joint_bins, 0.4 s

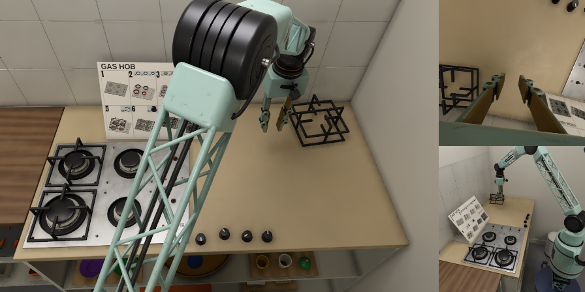R joints 31 40 83 1 58 -39, 777 -435 169, -1 2 -100, -13 99 2, 42. Torso joints 101. Camera 30 -201 1005, 61 -4 -79, -3 -100 3

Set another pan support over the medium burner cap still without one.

142 158 64 126 161 111 61 128
